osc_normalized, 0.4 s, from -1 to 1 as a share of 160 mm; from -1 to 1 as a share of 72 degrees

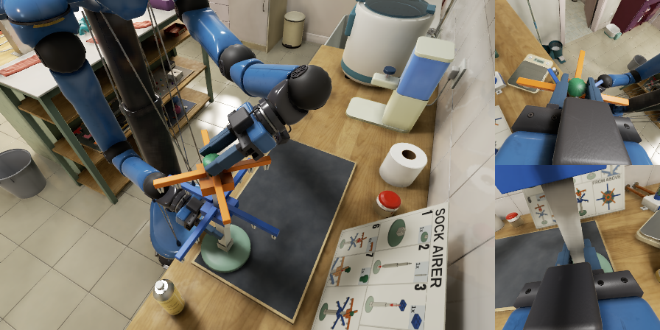R 640 -144 1143, 92 29 -27, 30 -95 0, 26. L 643 -145 1436, -34 -78 -53, -92 40 -1, 35. Base. Camera 947 -328 1832, -48 44 -76, 68 73 0

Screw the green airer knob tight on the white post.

[0.000, 0.000, 0.000, 0.000, 0.000, 0.000, 0.71, 0.005, -0.003, 0.000, 0.001, 0.000, 0.137, -0.13, 0.000, 0.000, 0.000]
